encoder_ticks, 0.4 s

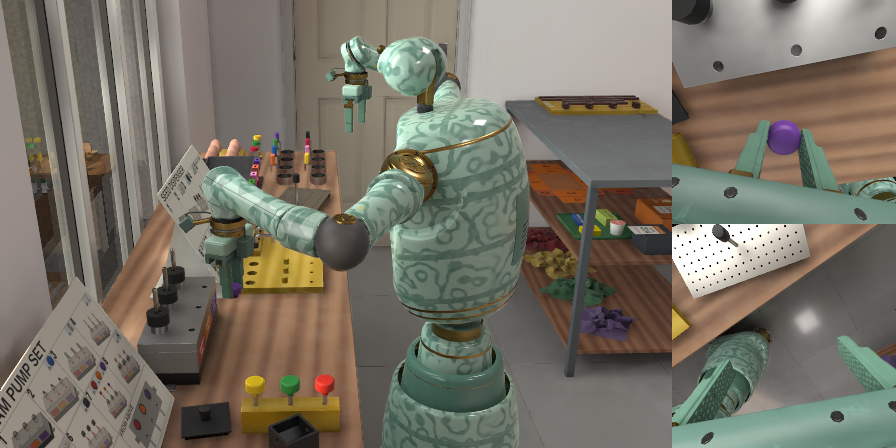R joints 132 80 -95 110 162 -145 90, 404 -429 253, 0 0 -100, 0 -100 0, 110. L joints 126 91 -108 119 -127 118 -16, 381 448 133, -1 0 -100, -6 -100 0, 31. Torso joints 251. Base. Camera -251 1640 807, 30 -88 -37, -95 -33 0
3551,2963,963,3299,3886,396,3068,110,3481,3088,817,3398,599,3393,1870,31,251,0,0,2048

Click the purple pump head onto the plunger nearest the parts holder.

3551,2963,963,3299,3886,396,3068,110,3478,2987,848,3322,631,3406,2078,21,251,0,0,2048
